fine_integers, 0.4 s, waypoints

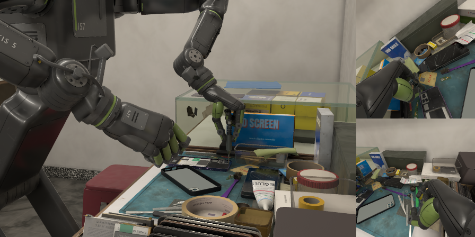R 370 -243 135, 0 65 -76, 100 0 0, 16, tips 17 25 107, 17 69 108, 6 44 74, -10 40 66, -21 39 59. L 435 92 85, 6 -7 -100, -99 -9 -5, 2, tips 17 -34 124, 16 -56 126, 6 -45 62, -10 -44 55, -20 -38 54. Base. Camera 609 -901 349, -29 93 -21, 95 30 -1
36995,-24320,13534,-18163,-18148,-6670,1595,1716,2526,10653,1722,6865,10757,638,4376,7396,-960,4003,6613,-2114,3905,5942,43515,9222,8519,23050,-21066,1452,151,1683,-3403,12398,1616,-5579,12567,648,-4530,6197,-1005,-4369,5541,-2040,-3829,5443,0,0,0

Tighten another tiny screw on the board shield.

37006,-24321,13524,-18162,-18149,-6673,1627,1739,2467,10657,1738,6921,10772,638,4371,7331,-964,4008,6613,-2138,3951,5901,43524,9291,9235,23474,-20596,1405,0,1808,-5211,11799,2008,-3648,11752,645,-4529,6193,-1020,-4378,5519,-1977,-3834,5451,17,-4,1
